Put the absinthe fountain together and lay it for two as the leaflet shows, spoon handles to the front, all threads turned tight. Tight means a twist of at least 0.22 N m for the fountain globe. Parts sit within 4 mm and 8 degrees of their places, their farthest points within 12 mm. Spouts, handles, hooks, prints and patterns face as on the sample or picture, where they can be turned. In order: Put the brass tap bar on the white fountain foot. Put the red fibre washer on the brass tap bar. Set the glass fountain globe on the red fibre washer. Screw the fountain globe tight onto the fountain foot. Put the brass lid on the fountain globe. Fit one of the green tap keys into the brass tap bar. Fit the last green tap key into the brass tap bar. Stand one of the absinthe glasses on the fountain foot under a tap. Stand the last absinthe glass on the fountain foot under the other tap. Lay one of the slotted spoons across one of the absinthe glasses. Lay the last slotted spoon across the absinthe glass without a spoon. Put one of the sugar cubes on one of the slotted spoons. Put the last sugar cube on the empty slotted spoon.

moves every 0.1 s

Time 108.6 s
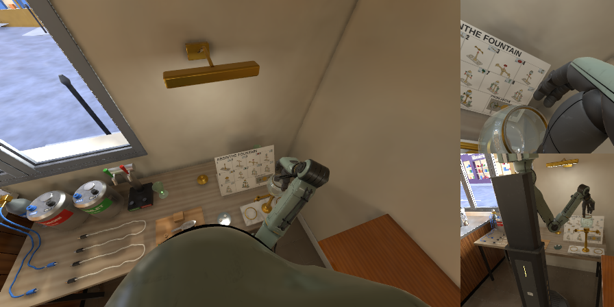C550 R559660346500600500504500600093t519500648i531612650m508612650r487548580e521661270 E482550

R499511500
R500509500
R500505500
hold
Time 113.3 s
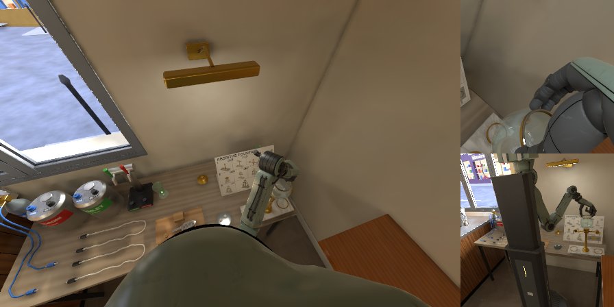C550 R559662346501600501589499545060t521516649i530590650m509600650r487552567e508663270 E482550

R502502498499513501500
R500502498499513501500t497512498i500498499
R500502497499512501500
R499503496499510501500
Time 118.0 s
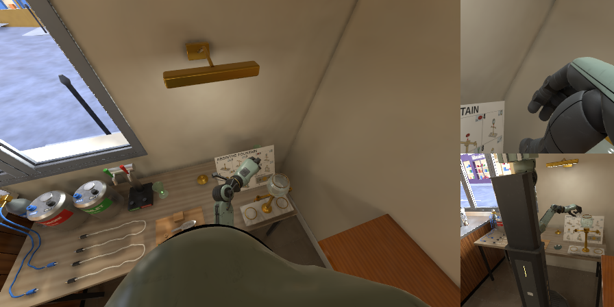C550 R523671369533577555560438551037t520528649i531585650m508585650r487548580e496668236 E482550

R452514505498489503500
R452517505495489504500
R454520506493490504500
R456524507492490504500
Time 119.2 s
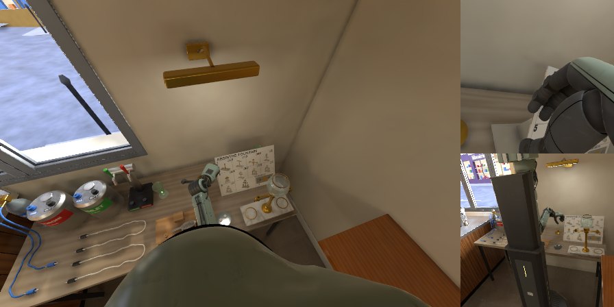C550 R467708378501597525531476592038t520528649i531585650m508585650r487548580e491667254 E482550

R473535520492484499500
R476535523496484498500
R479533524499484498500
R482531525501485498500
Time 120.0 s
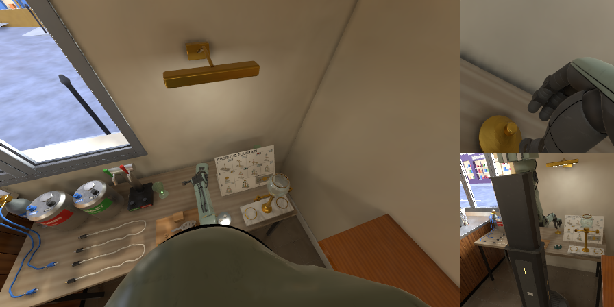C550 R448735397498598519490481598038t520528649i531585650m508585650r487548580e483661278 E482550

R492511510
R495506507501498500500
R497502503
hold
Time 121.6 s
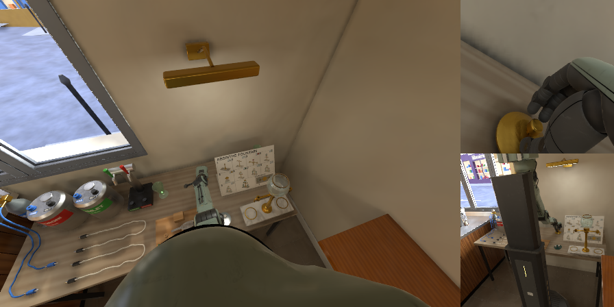C550 R445749401497598521487479597034t519530648i531583650m508582650r487548580e479654292 E482550

hold
hold
Rt500503500i500496500m500496500
Rt500504500i500495500m500495500
Rt500504500i500495500m500495500
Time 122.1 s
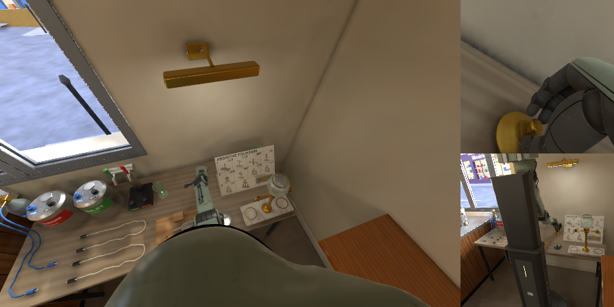C550 R445749401497598520487479597026t520533648i531578650m508578650r487548580e479654291 E482550

Rt500503500i500495500m500495500
Rt500503500i500495500m500495500
Rt500503500i500494500m500495500
Rt500503500i500494500m500495500
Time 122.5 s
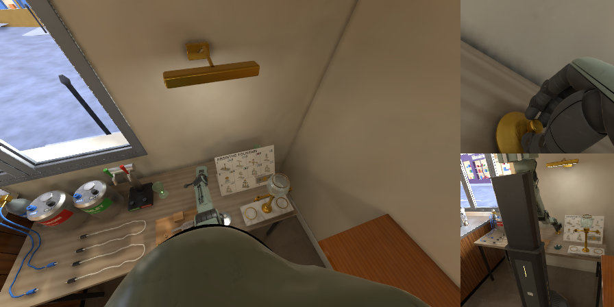C550 R445749401497598521487479597017t520536648i531572650m508572650r487548580e479654292 E482550

Rt500504500i500494500m500494500
Rt500499500i500494499m500500499
Rt500503499i499498499m500498498
Rt501510497i499497498m500495497r500500497
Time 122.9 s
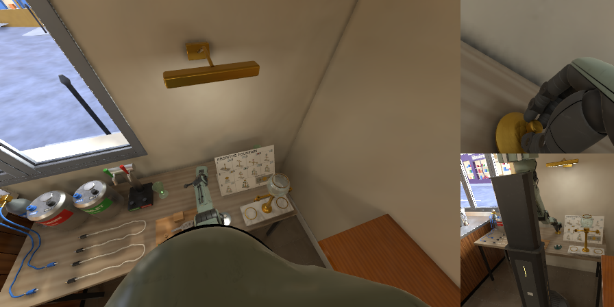C550 R445749401497598520487479597015t520536649i531568650m508571650r487548580e479654292 E482550

Rt501512497r500500496
Ri499496498
Rr500500496
hold
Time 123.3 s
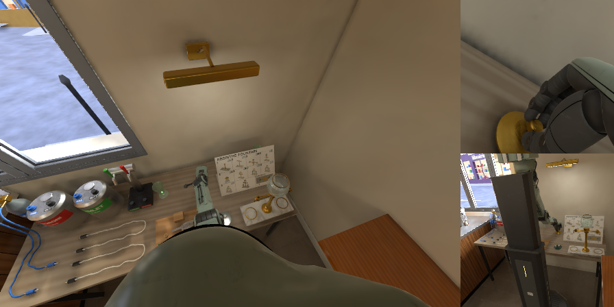C550 R445749401497598520487479597013t520537648i531569649m508571650r487549574e479654292 E482550

Rr500500497
Rr500501497
R500498500
R500495500r500501497
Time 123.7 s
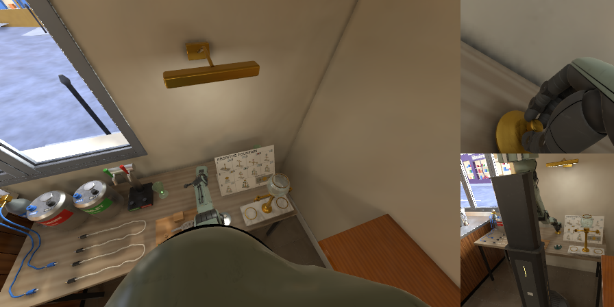C550 R445749401497598520487479597013t520537648i531569649m508571650r487549571e479654291 E482550

R500489500
R500483500i499496499r500501497
R501478498
R503474495500501500500t501512497i499495499m499494498r500502499
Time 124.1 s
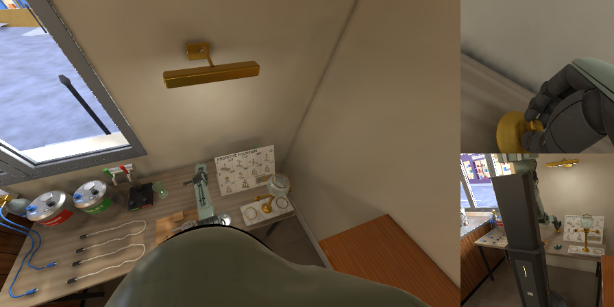C550 R445741401497598521487479597013t520537648i531569650m508571650r487551568e481657286 E482550

R506472492499502500500t501513496i499494498
R509472489t501514496i499493498m500493497
R512472485499502501500
R515471482499502501500
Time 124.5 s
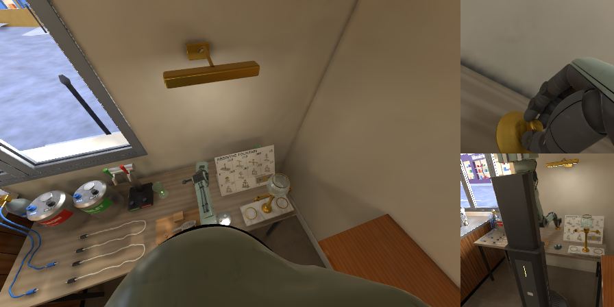C550 R450728395497598519490480598012t520538648i531568650m508570650r487552568e485662276 E482550

R517471479499502500500i498494498
R520470477499502500500
R523469476499503501500
R526467475499503501500
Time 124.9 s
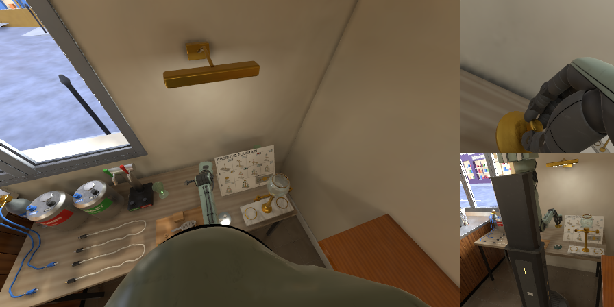C550 R459714385496598519494481598012t520538648i531568650m508570650r487552568e490666263 E482550

R529466475498503500500
R532465476498503500500
R534465478499503500500
R535465480500503500500
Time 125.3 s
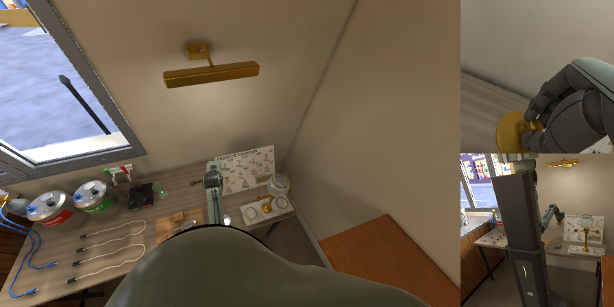C550 R473699374497598518498482598012t520538648i531568650m508570650r487552568e494668253 E482550

R537465482500504499500
R539465484500504499500
R540466486500504499500
R541467488500504499500
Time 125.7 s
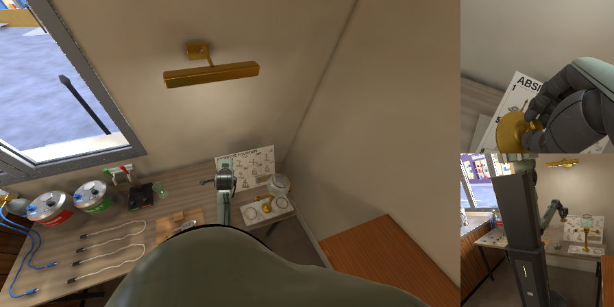C550 R490683367498598519503481598012t520538648i531568650m508570650r487552568e495668248 E482550

R541467489500504499500
R542467490500504499500
R543467490500504499500
R544467490500504498500
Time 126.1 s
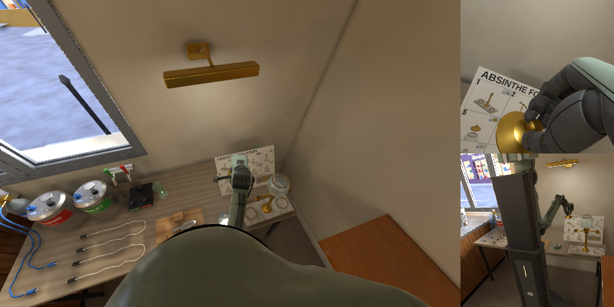C550 R508669362500598520508480598012t520538648i531568650m508570650r487552568e497668251 E482550

R544468490500503498500
R544468489500503499500
R544468489500504499500
R544468488500504499500
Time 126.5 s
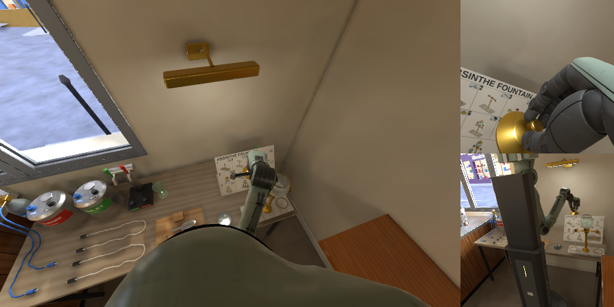C550 R527655357502598521512479597012t520538648i531568650m508570650r487552568e502667259 E482550

R543469487500503499500
R543469486499503499500
R544470484499504500500
R545472483
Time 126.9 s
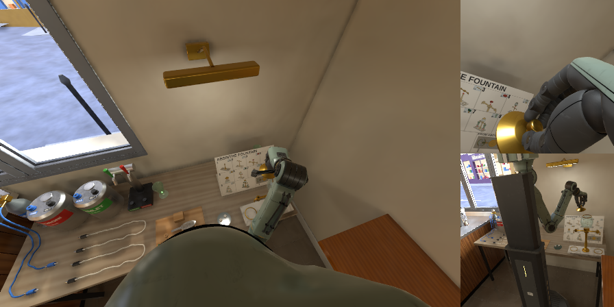C550 R546641350503598521516479596012t520538648i531568650m508570650r487552568e513663268 E482550

R542482483499503500500
R536496485499503499500
R525507490500502499500
R511514495
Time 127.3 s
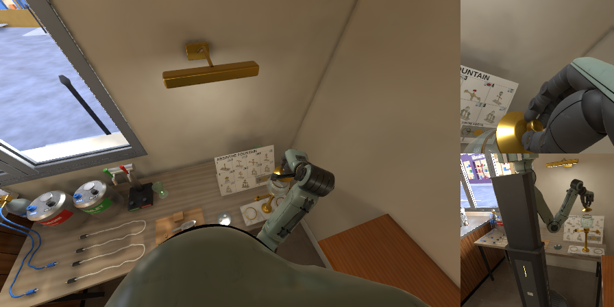C550 R559641345504598521519479596012t520538648i531568650m508570650r487552568e521661269 E482550

R502512499500501500500
R499506500
hold
hold
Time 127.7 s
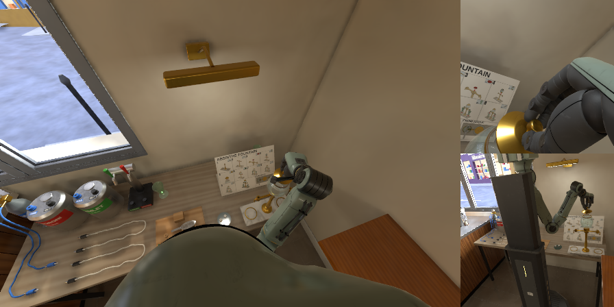C550 R559643344504598520520479596012t520538648i531568650m508570650r487552568e519662266 E482550

hold
R500506502499500500500
R500513504498500500500
R500516504498500500500
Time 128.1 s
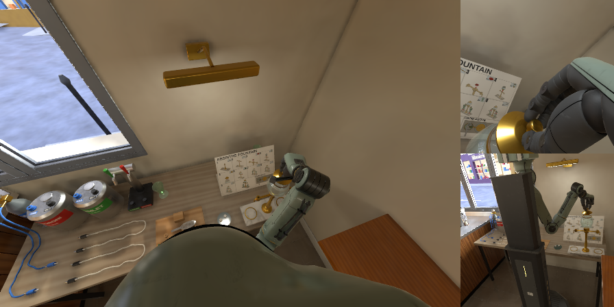C550 R560647345504598519520481596012t520538648i531568650m508570650r487552568e518663266 E482550

R500516503
R500514501t500514496m499493498
R500511499
R500509499
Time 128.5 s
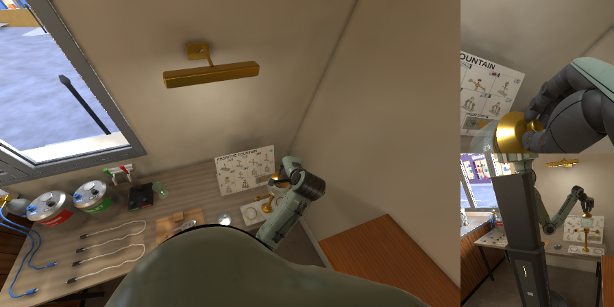C550 R560653346504598518520482596012t520538648i531568650m508570650r487552568e515664263 E482550

R499509500
hold
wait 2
R500502500t500511497i499496499m500495498
Rt500504499i500499499m500498499
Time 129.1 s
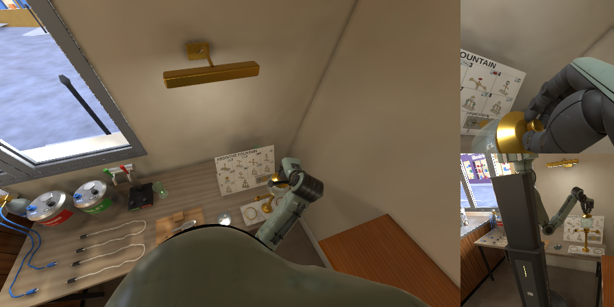C550 R560655346504598518520481596012t520538648i531568650m508570650r487552568e514665262 E482550

Rt500499500i500501500m500501500
hold
Rt500499500
Rt500499500i500501500m500501500
Rt500497500i500503500m500503500
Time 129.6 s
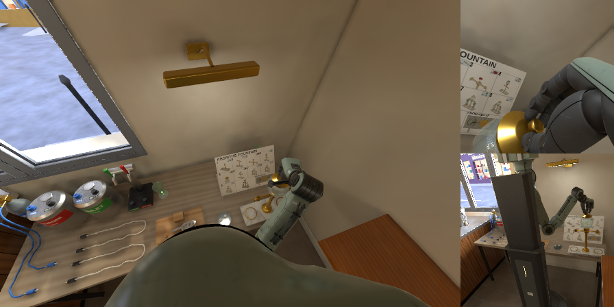C550 R559655346504598518520481596016t519536648i531570650m508572650r487552568e513665261 E482550

Rt500493500i500510500m500509500r500498503
Rt500492500i500511500m500510499r500499506
Rt500496500m500506499r500499506
Ri500503500r500499506
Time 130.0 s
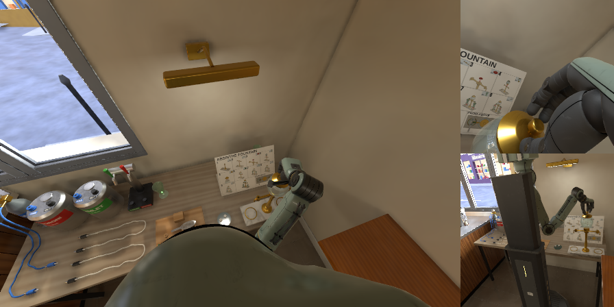C550 R559655346504598518520481596034t519529648i531581650m508582650r487551573e513665261 E482550

Rt500502500r500498505
Rr500498504
Rr500499503
hold
hold
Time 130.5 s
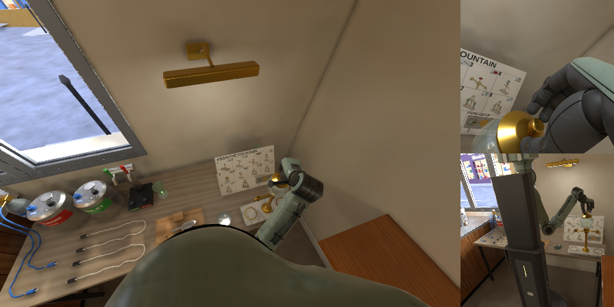C550 R559655346504598518520481596032t519530648i531582650m508582649r487548580e513665261 E482550

R500492499t500502500i500496500m501497500
R499484497t500504500m501496500
R495477494499497499500t500500501i500499500m500500501
R488476493499492499500t501506499i499497499m500498499r500500499
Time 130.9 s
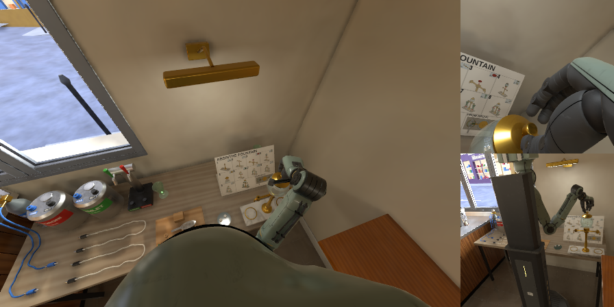C550 R559649344505598518518481597027t519533649i531578650m508579650r487548580e516664264 E482550

R475488492498487500500t500501500i500499500m500499500r500501500
R462503491498484500500t500502500i500499500r500501500
R455514490498483499500t500508498i500496499m500496499r500500498
R453521491498484499500t500501500i500499500m500499500r500499500
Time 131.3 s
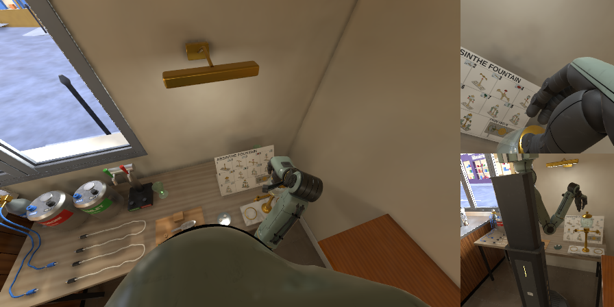C550 R544648340502599516496484599021t520537648i531576649m508577649r487549579e513665262 E482550

R453524492497484500500t500498501i500502501
R455525492497484501500i500503501
R455525492498484501500
R455524491498484500500t500499500
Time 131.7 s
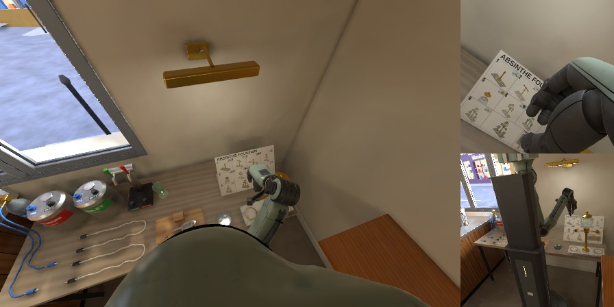C550 R523659337500599513472488595023t520535649i531578650m508577649r487548579e502667253 E482550

R454524490497483500500
R454523490497483500500
R454523490497483500500
R454523489497483500500
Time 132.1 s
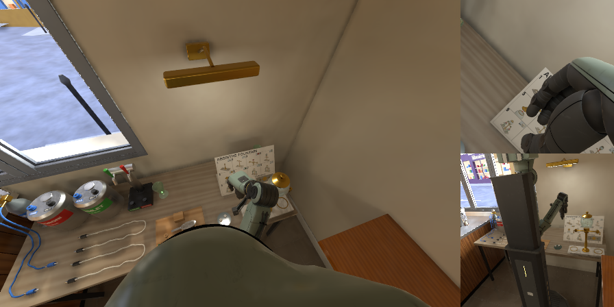C550 R503670332499600508449493586024t519535649i531578650m508577650r487548579e496668243 E482550

R454523489497483500500
R455523489497483500500
R454524488497483500500
R454523487497483500500
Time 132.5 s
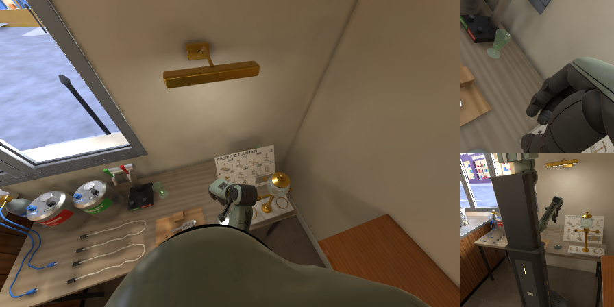C550 R483680326499600503428497570024t519535649i531578650m508577650r487548579e494668236 E482550

R455523486497483499500
R455523486498483499500
R455524485498483500500
R455524484498484500500
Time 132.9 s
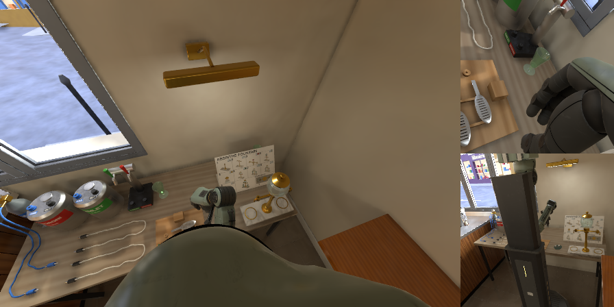C550 R463690320502600498413502549024t519535649i531578650m508577650r487548579e496667232 E482550

R456524483499484499500
R456523482500484499500
R456523481500484500500
R457524480501484500500
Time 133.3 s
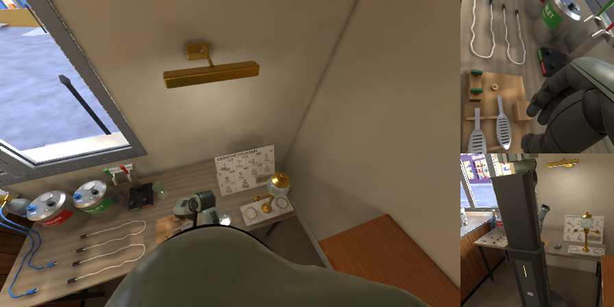C550 R444701311505600498404505526024t519535649i531578650m508577650r487548579e499667232 E482550

R458523479502484500500
R458523478502485501500
R458523477503486501500
R458523476504486502500
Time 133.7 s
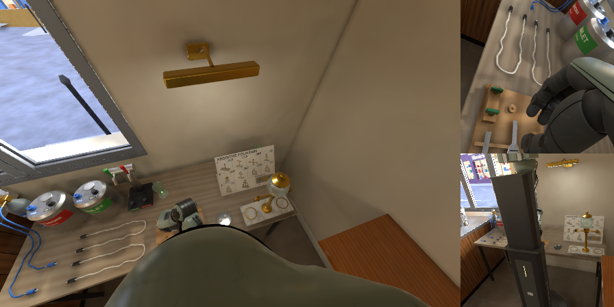C550 R426711301506600503400506503024t519535649i531578650m508577650r487548579e501668235 E482550

R459523475505486503500
R460524475506486504500
R462527476506486505500
R465530478505487505500
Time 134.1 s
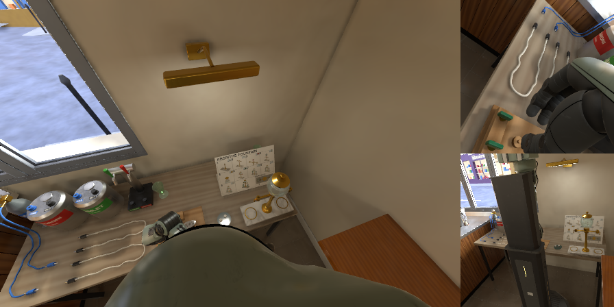C550 R408722291501599512402503482024t519535649i531578650m508577650r487548579e501668238 E482550

R473531484504488504500
R482531490503490504500
R490525496501494503500
R496517500500497501500
